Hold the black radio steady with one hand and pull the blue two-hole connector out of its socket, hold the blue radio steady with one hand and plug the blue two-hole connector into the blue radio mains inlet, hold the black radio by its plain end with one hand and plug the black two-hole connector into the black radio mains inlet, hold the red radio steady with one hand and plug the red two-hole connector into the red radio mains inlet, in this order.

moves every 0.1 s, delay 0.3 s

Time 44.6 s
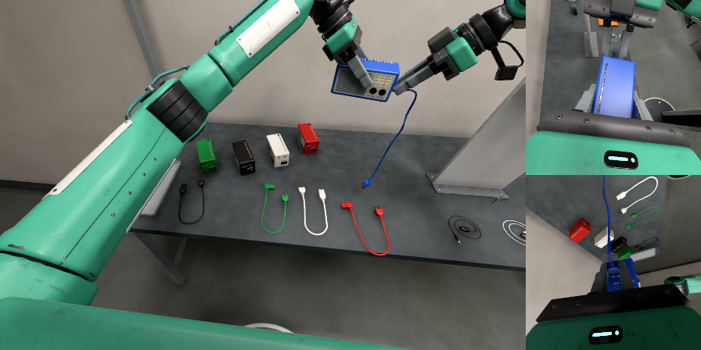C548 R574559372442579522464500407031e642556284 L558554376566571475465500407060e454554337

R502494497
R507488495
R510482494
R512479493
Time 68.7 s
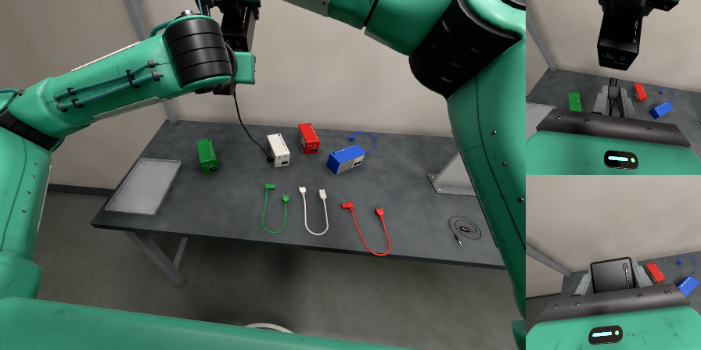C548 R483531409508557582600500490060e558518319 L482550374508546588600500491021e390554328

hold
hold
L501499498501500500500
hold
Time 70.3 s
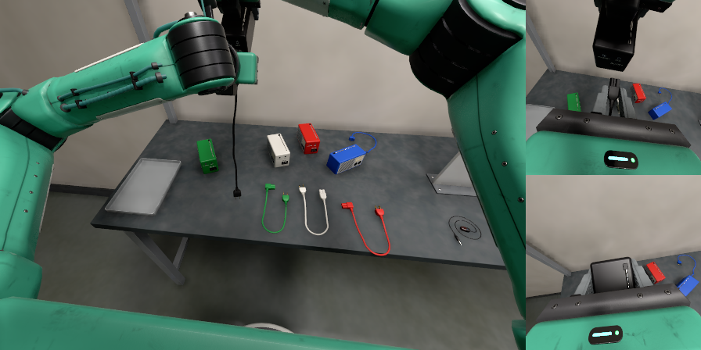C548 R483531409508557582600500490060e558518319 L482550374509545589600500490021e390555328

hold
hold
hold
hold
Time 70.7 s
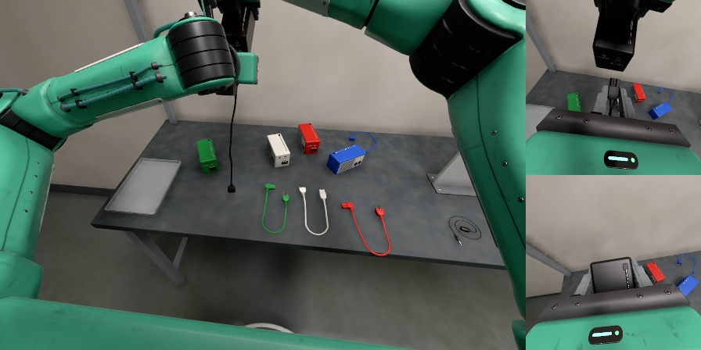C548 R483531409508557582600500490060e558518319 L482550374509545589600500490021e390555328

hold
L501495501
L500492503500500501500
L500491503
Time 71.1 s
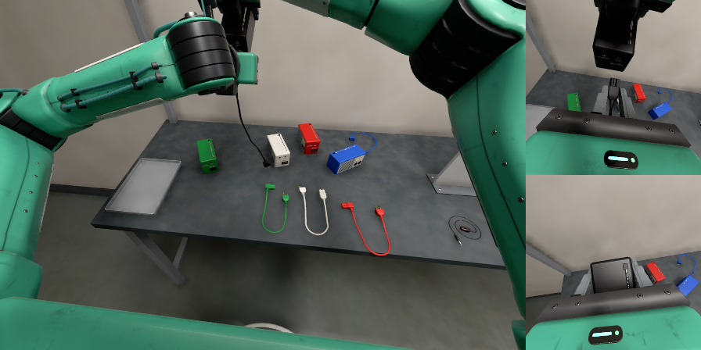C548 R483531409508557582600500490060e558518319 L482550374509545589600500490021e390555328

L500491503
L501493504
L501495504
L502496504
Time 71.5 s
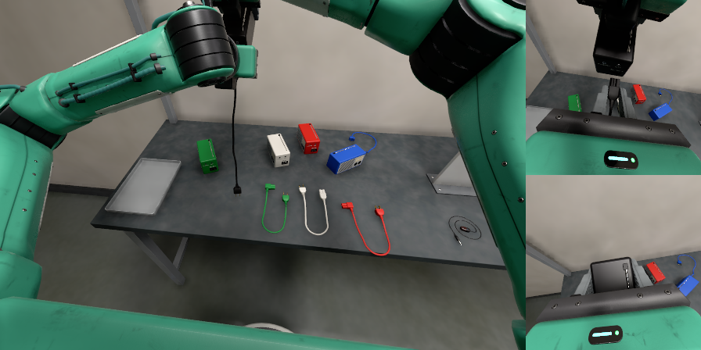C548 R483531409508557582600500490060e558518319 L482546376508545589600500490021e391553328

L502496504
L502496504
L502496504
hold
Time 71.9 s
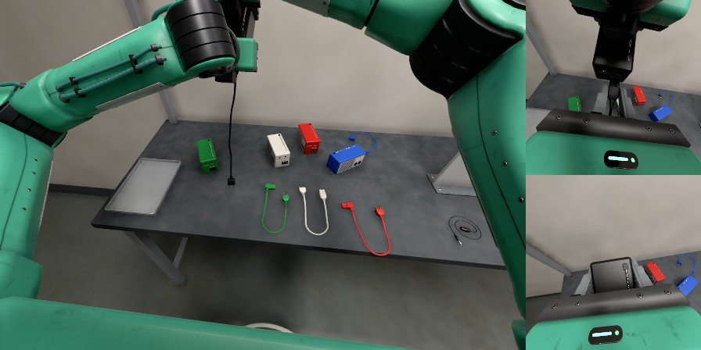C548 R483531409508557582600500490060e558518319 L482545378508545589600500490021e391553328

L501497501501500500500
hold
hold
hold
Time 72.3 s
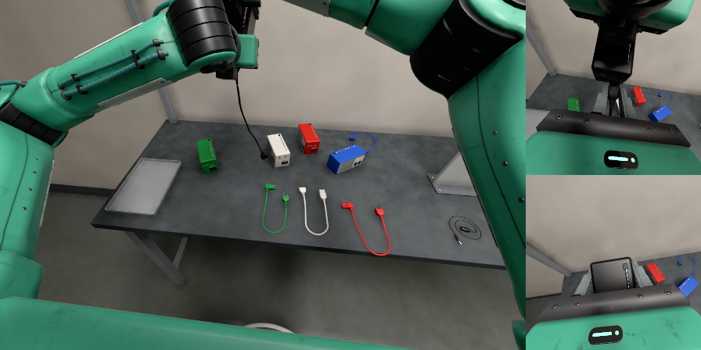C548 R484531410508557582600500490060e558518319 L482545379509546588599500490021e391552328

L501496503
L501495506
L502494508
L502493510e500495500
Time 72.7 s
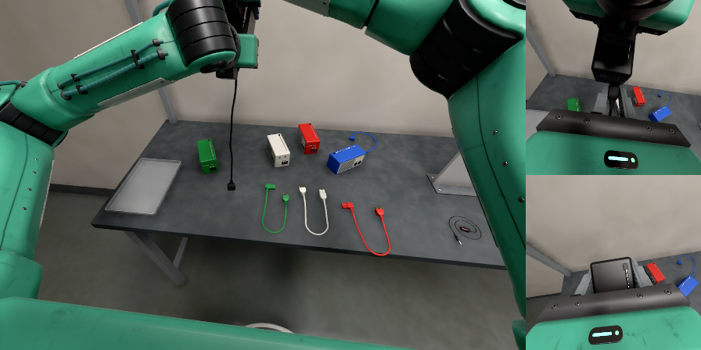C548 R483531409508557582600500490060e558518319 L482544380509546589599500490021e391552329

L501492511e500496500
L500491512
L500490513
L501491512
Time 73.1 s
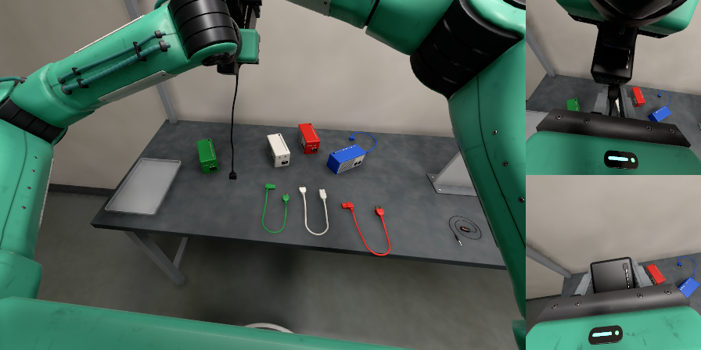C548 R484530411508556583599500490060e558518319 L483543382509547588599501489021e392551329

L500491511
hold
hold
hold
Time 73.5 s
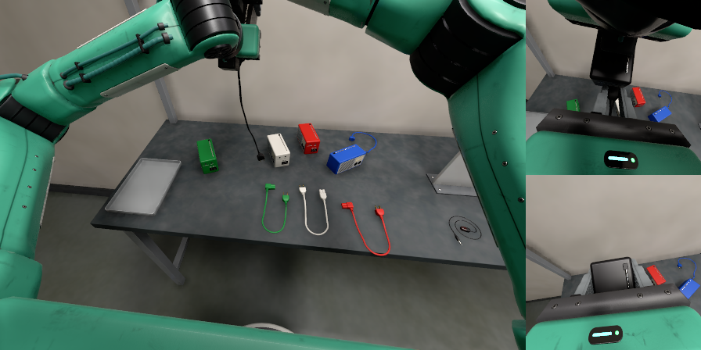C548 R485529411509555583599500489060e558518319 L483543384509548587599501489021e393550329

hold
hold
L499493504
L498495500
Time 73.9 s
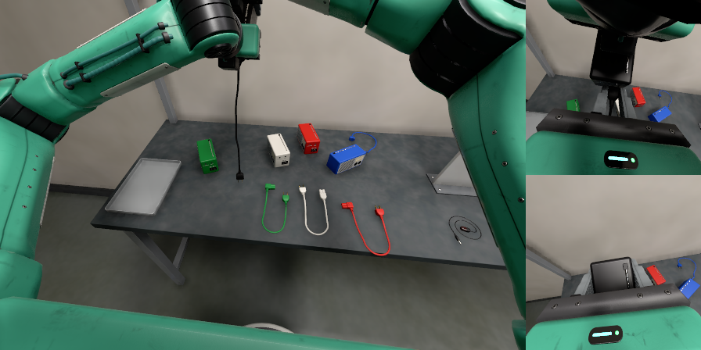C548 R484529411509555583599500489060e558518319 L483543384509548587599501489021e393551329

L498497497
L499498495
L500499494
L500500494
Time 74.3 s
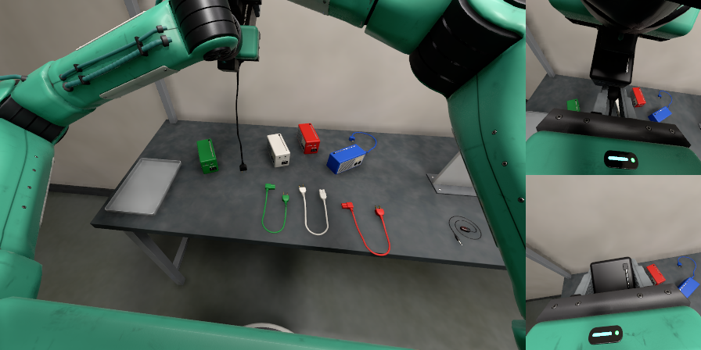C548 R484530410508556582599500490060e558518319 L483543383509547588599501490021e392551329

L501500495
L501499495
hold
hold
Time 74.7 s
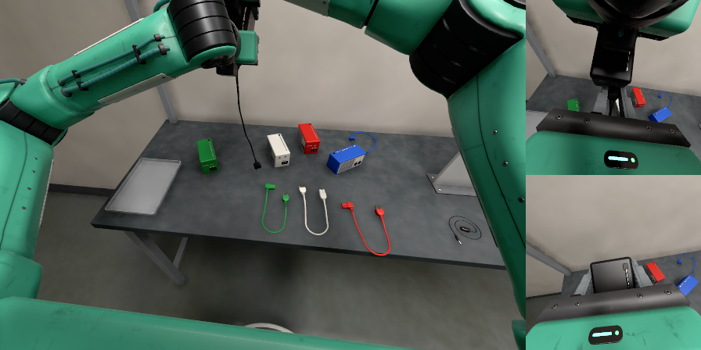C548 R483531409508558581599500490060e558518319 L482544381509546589600500490021e391552328

hold
hold
hold
L501499497501500500521
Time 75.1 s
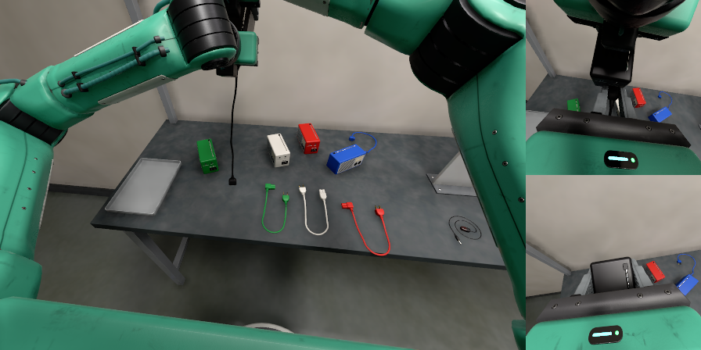C548 R483531409508558581600500490060e558518319 L482544381509545589600500490021e391552329

hold
hold
hold
L501498497
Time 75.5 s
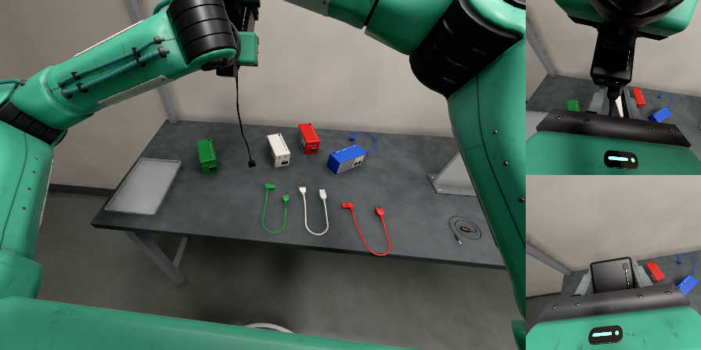C548 R483531409508557582600500490060e558518319 L482544381509545589600500490042e391552328

L500495491
L499492484
L499489478
L499488477
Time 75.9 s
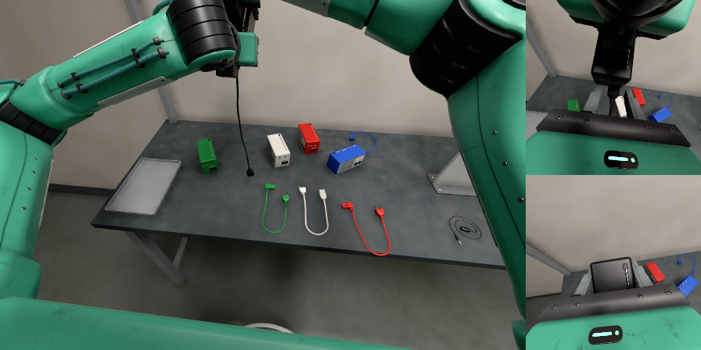C548 R483531409508557582600500490060e558518319 L482543379509545589600500490042e391552328

L499489480e499492499
L500492485e500492499
L500495491
hold
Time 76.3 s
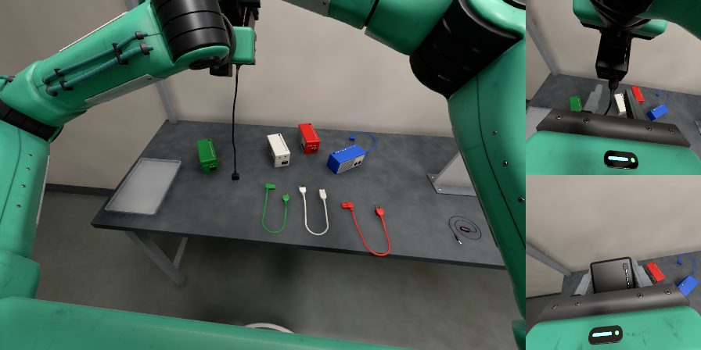C548 R483531409508557582600500490060e558518319 L481539371509545589600500490042e391549328

hold
hold
hold
hold
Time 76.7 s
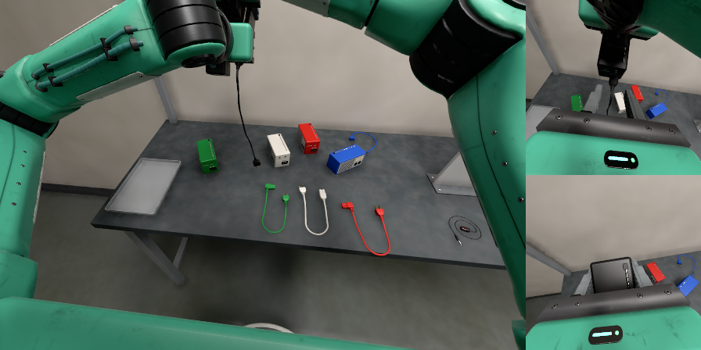C548 R483531409508557582600500490060e558518319 L481538369509545589600500490042e391547328

L502498497
hold
hold
hold
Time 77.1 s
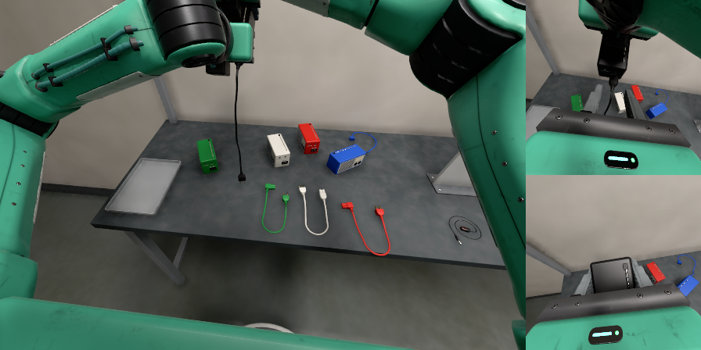C548 R483531409508557582600500490060e558518319 L481538369509545589600500490042e391547328

hold
hold
hold
hold
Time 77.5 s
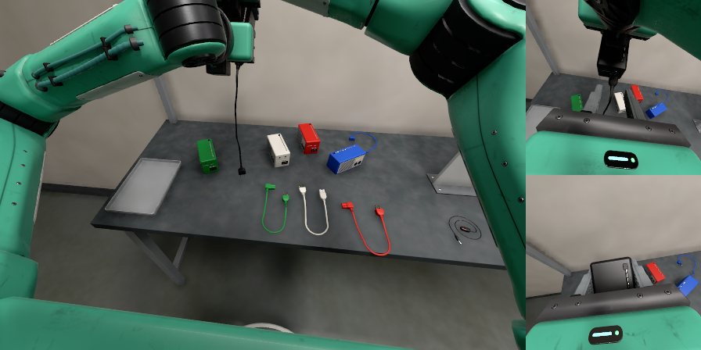C548 R483531409508557582600500490060e558518319 L481538369509545589600500490042e391547328

hold
hold
hold
hold
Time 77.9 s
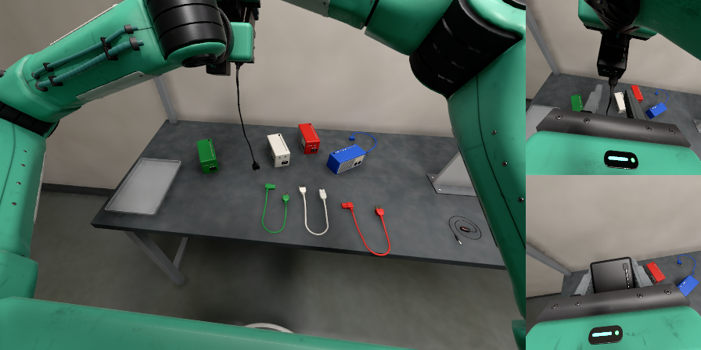C548 R483531409508557582600500490060e558518319 L481538369509545589600500490042e391547328

hold
hold
hold
hold
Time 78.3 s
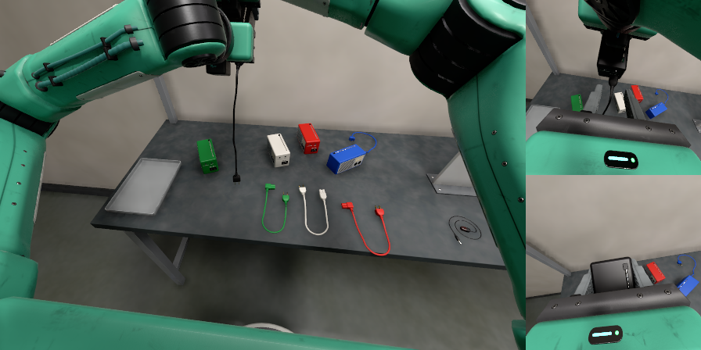C548 R483531409508557582600500490060e558518319 L481538369509545589600500490042e391547328

hold
hold
hold
hold
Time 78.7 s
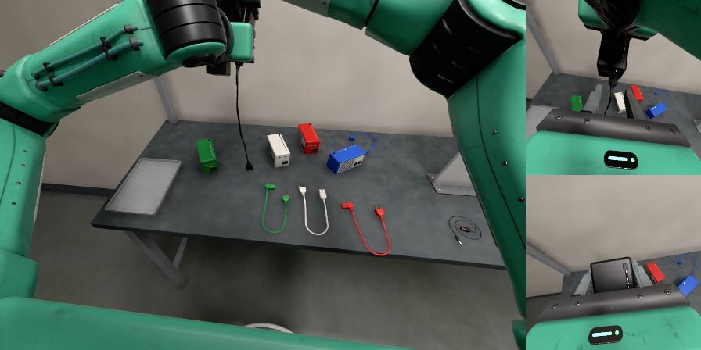C548 R483531409508557582600500490060e558518319 L481538369509545589600500490042e391547328

hold
hold
hold
hold
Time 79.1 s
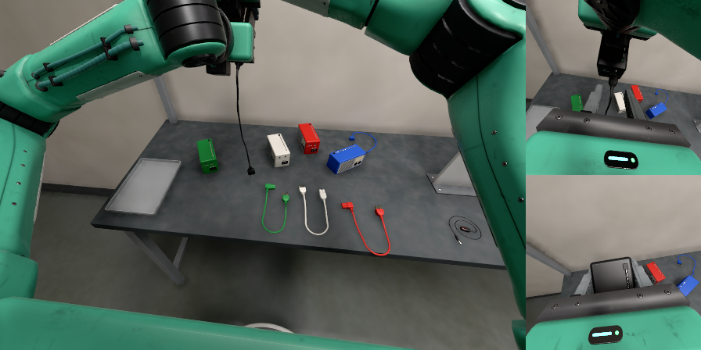C548 R483531409508557582600500490060e558518319 L481538369509545589600500490042e391547328

hold
hold
hold
hold
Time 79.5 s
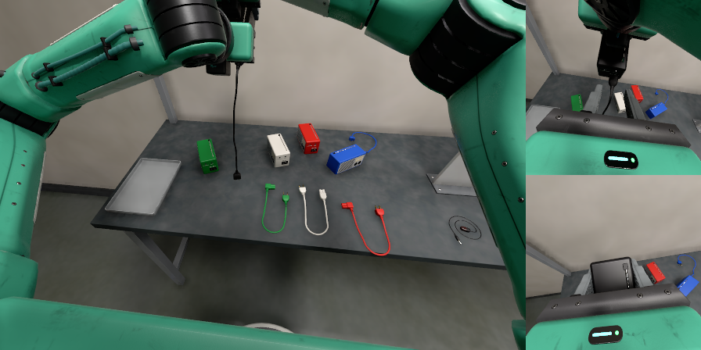C548 R483531409508557582600500490060e558518319 L481538369509545589600500490042e391547328

hold
hold
hold
hold
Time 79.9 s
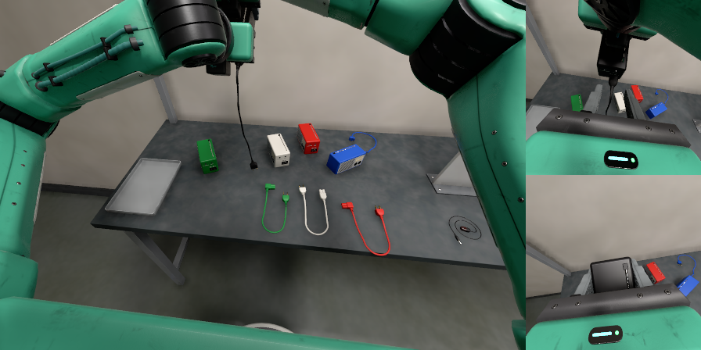C548 R483531409508557582600500490060e558518319 L481538369509545589600500490042e391547328

hold
hold
hold
hold
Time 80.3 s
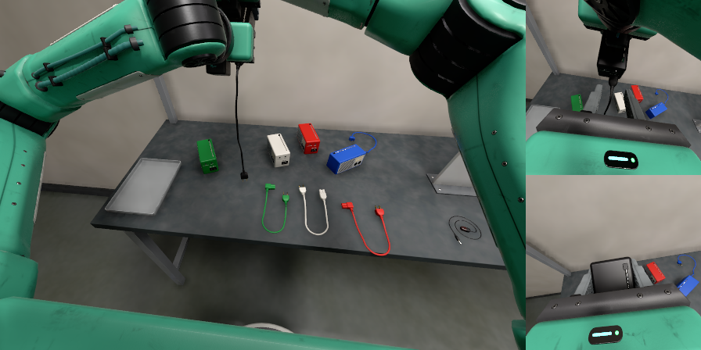C548 R483531409508557582600500490060e558518319 L481538369509545589600500490042e391547328

hold
hold
hold
hold
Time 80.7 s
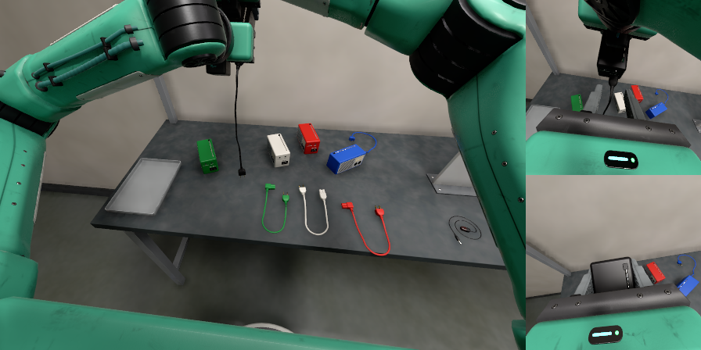C548 R483531409508557582600500490060e558518319 L481538369509545589600500490042e391547328

hold
hold
hold
hold
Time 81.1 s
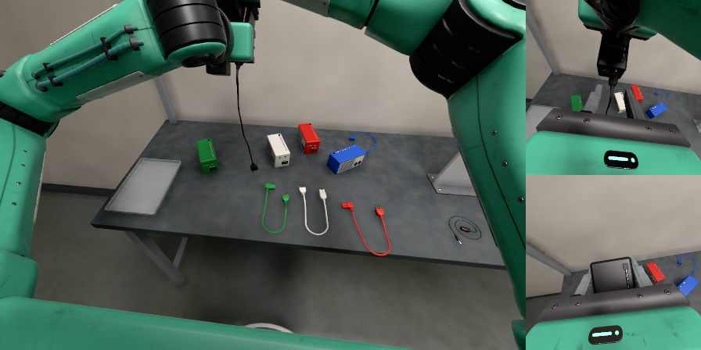C548 R483531409508557582600500490060e558518319 L481538369509545589600500490042e391547328

hold
hold
hold
hold
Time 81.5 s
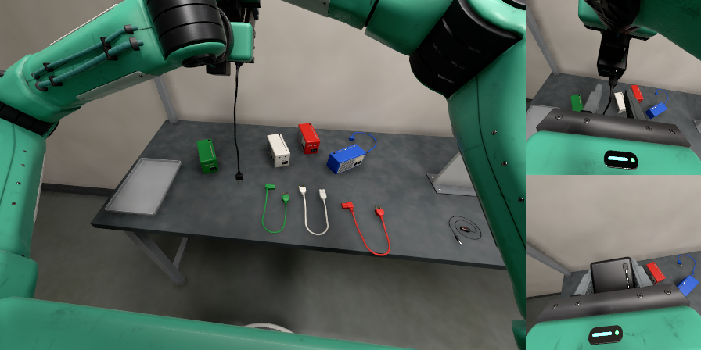C548 R483531409508557582600500490060e558518319 L481538369509545589600500490042e391547328

hold
hold
hold
hold
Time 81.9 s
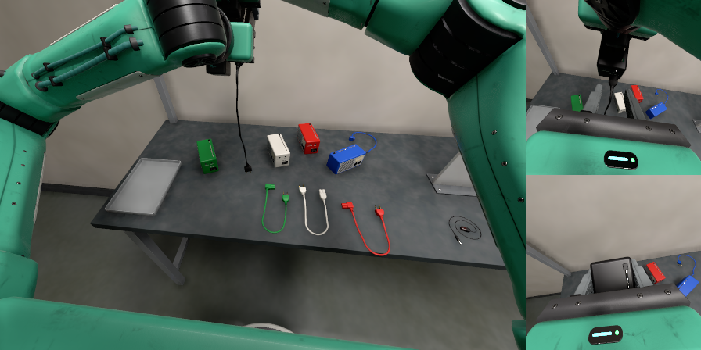C548 R483531409508557582600500490060e558518319 L481538369509545589600500490042e391547328

hold
hold
hold
hold
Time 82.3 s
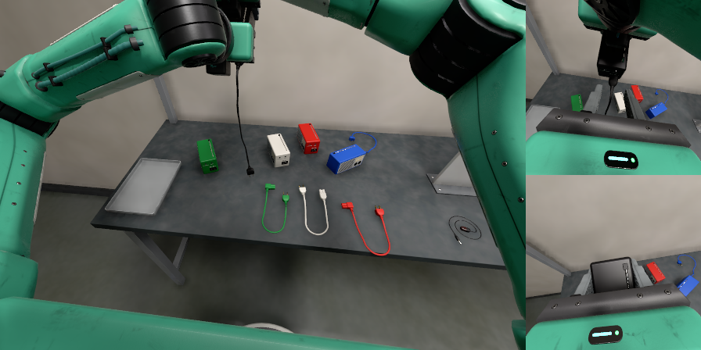C548 R483531409508557582600500490060e558518319 L481538369509545589600500490042e391547328

hold
hold
hold
hold
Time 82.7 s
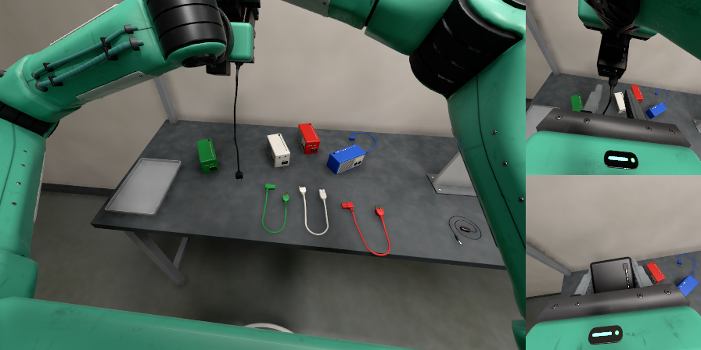C548 R483531409508557582600500490060e558518319 L481538369509545589600500490042e391547328

hold
hold
hold
R503495506499500500500
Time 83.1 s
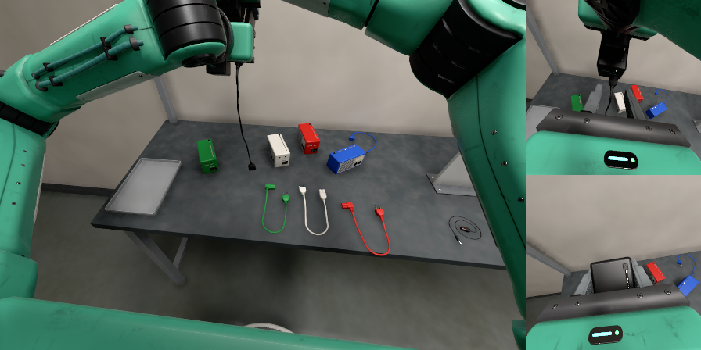C548 R483531409508557582600500490060e558518319 L481538369509545589600500490042e391547328

R505492515
R510494521497498500500
R515500521496495500500
R523509516493493500500
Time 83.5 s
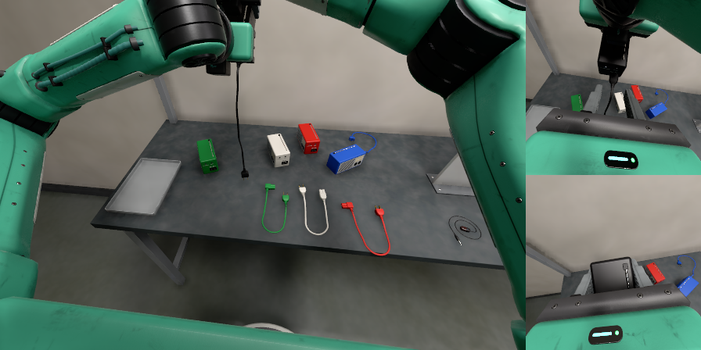C547 R484530413508558581600499490060e556518319 L481538369509545589600500490042e391547328

R529518510491491500500
R534525508490490499500
R536529508488488499500
R538531509487487499500e522519504
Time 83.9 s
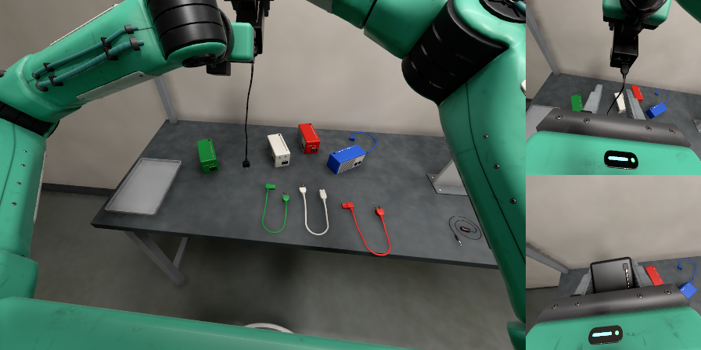C548 R492534421501565576600498500060e561522321 L481538369509545589600500490042e391547328

R539532509487487499500e518518504
R539531508487487499500
R536529507488488499500
R529531505490491499500
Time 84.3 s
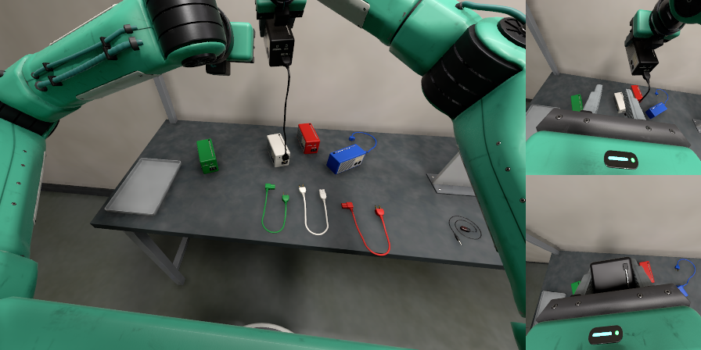C548 R508548426490578562598498519060e572530323 L481538369509545589600500490042e391547328

R521534503493494498500
R511536500496496499500
R502536498
R493537496499500500500e499519503
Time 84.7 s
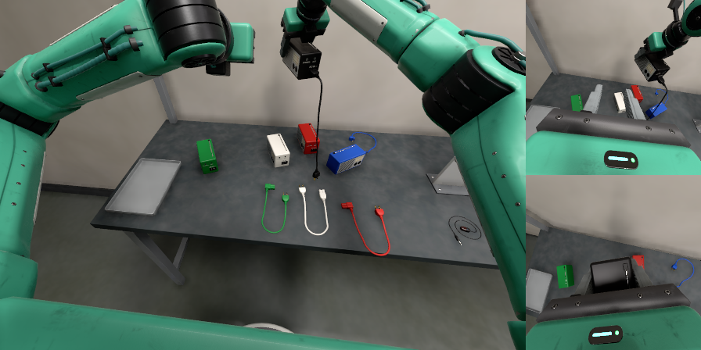C548 R520562429483586548594500533060e575539324 L481538369509545589600500490042e391547328

R485535494e495517503
R477533492499500499500e490516502
R472533490e487517502
R471531490e485516502
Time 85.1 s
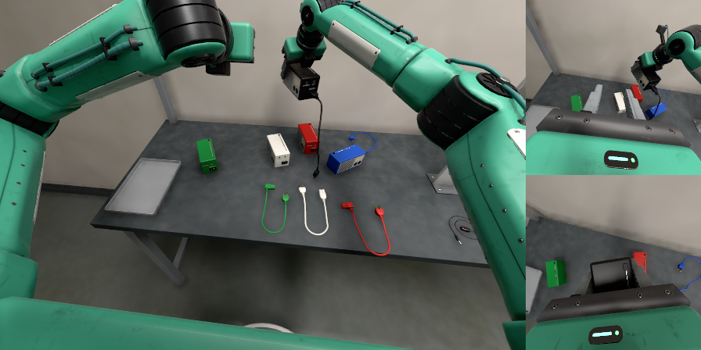C548 R518579428483587547594501534060e577547325 L481538368509545589600500490042e391547328

R472531491e484516502
R472530491
R472532491
R471532490
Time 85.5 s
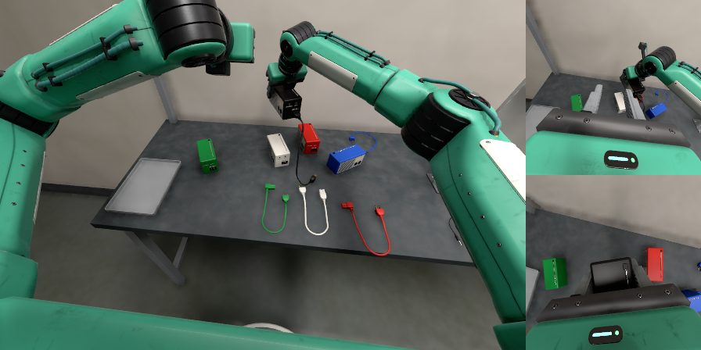C548 R506594425483587547594500534060e573554326 L481539369509545589600500490042e391547328

R471531491 L501499499
R472531491
R472532490
R474533491
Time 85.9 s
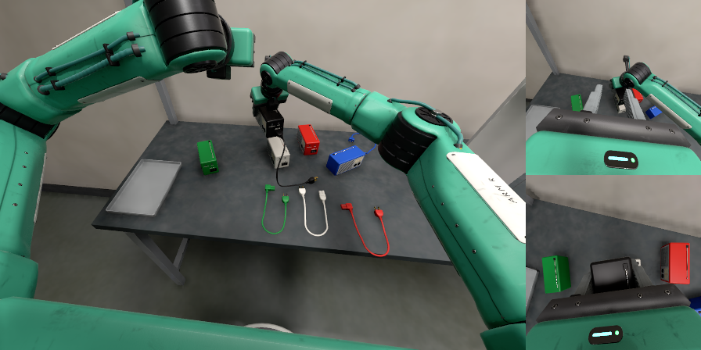C548 R493610422483587547594500534060e565562326 L481540369509545589600500490042e391548328

R476534492
R479535492e476518497
R481535492e477518496
R484531494e477517494
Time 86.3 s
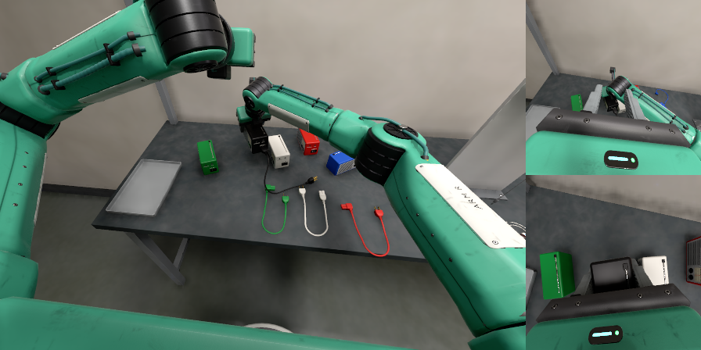C548 R481625419483587546594500534060e555570326 L481540369509545589600500490042e391548328

R486527494e477515494
R492522495e482512495
R497518496
R500514498
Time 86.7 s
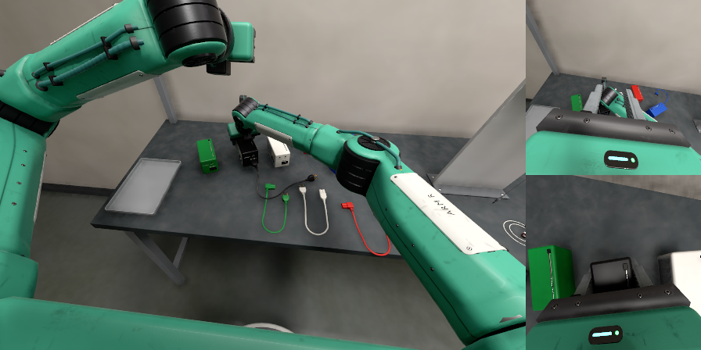C548 R474638417483587546594500534060e547576324 L481538369509545589600500490042e391547328

R502513498501500500524
R502506498
hold
hold
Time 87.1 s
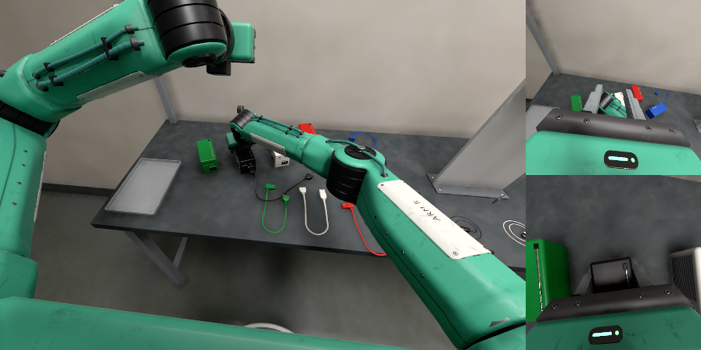C548 R473646416483587547594500534070e544580323 L481538369509545589600500490042e391547328

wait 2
R501485498
R501470498
R503456497499501500500
R506452494498503501460
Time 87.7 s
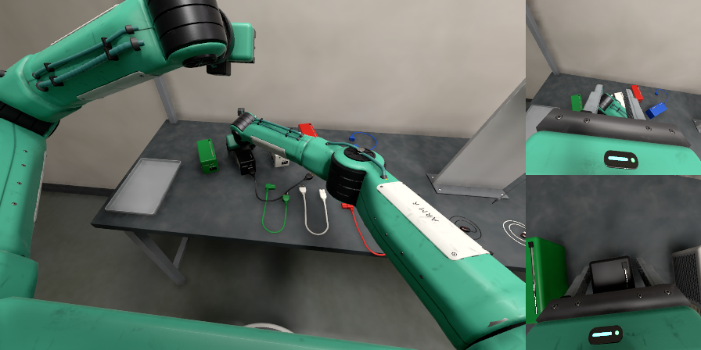C548 R473646416483587547594500534084e545579323 L481538369509545589600500490042e391547328

R517460487497509502460
R528478481495514503460e533487504
R534492477494517504480e536493502
R534498476494518504500
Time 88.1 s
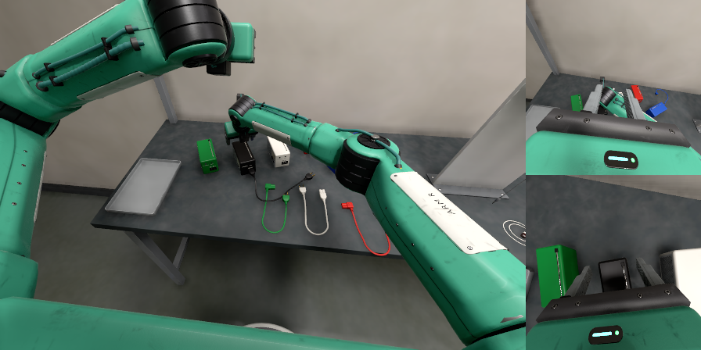C548 R474628415484587546595501531071e553570326 L481538369509545589600500490042e391547328

R535501475494518503500
R534502475493518503500
R535502475493518504500
R534502475493518504500
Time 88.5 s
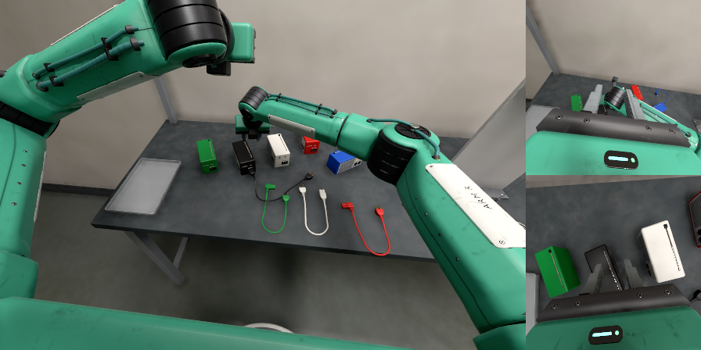C548 R488625406490590542600508506040e569568326 L481538369509545589600500490042e391547328

R535502474493518503500
R534502474493518503500e528502493
R534501475494518503500e528501492
R535501475494519502500e527503491
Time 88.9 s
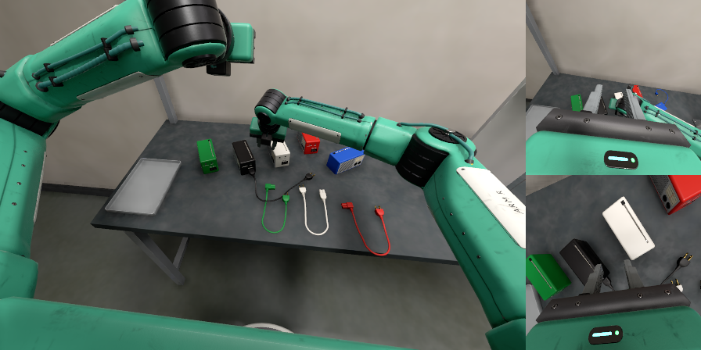C547 R502625396496593535597512479040e584570323 L481538369509545589600500490042e391547328

R534502475495519501500e526503490
R534502476496519501500e525501490
R534501476496519500500e524503489
R534501475496519500500e524503488
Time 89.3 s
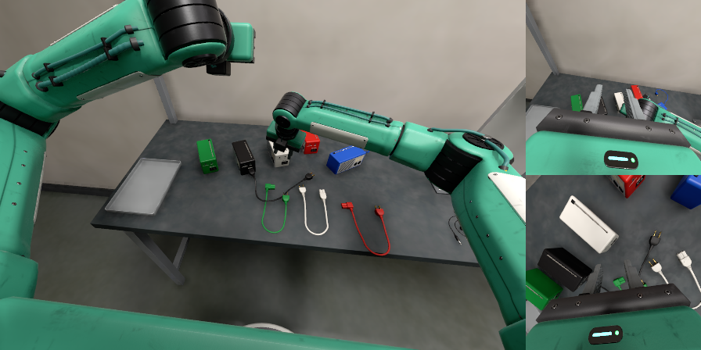C547 R517626385501596528587513452040e596570319 L481538369509545589600500490042e391547328

R533501475496519500500
R533501475496519500500
R533501475496519500500
R533502476497519500500
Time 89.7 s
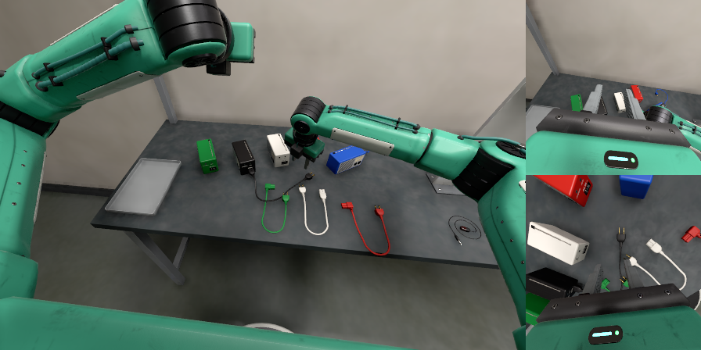C547 R531626375508597522570510430040e608571314 L481538369509545589600500490042e391547328

R532504476497519499500
R530508477497519499500
R528513478497519499500
R526517480497518498500
